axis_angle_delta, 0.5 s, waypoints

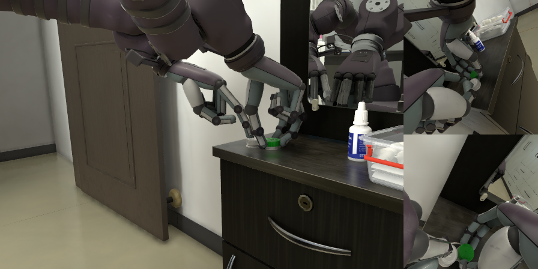R 682 -432 640, 8 2 -100, 82 -57 5, 19, tips 11 24 139, 25 57 140, 5 59 141, -9 36 57, -23 35 52. L 667 -318 636, 5 -16 -99, -41 90 -16, 0, tips 35 -89 105, 29 -115 141, 5 -32 67, -9 -30 61, -22 -30 56. Camera 93 -680 789, 81 54 -21, 55 -84 -4

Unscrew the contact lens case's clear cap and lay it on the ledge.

right position: -0.1 0.2 0.0; rotation: 0.02 0.12 0.99 4.1; gripper: 0.5; thumb: 0.5 4.1 -1.6; index: -0.6 -2.3 -1.2; middle: 0.0 -2.2 -1.1; ring: 0.0 0.0 0.0; little: 0.0 0.0 0.0
left position: -0.2 0.6 -2.1; rotation: 0.94 0.32 0.10 4.9; thumb: 0.0 0.0 0.1; index: -0.6 2.0 0.4; middle: 0.0 0.0 0.0; ring: 0.0 -0.1 0.0; little: 0.0 0.0 0.0
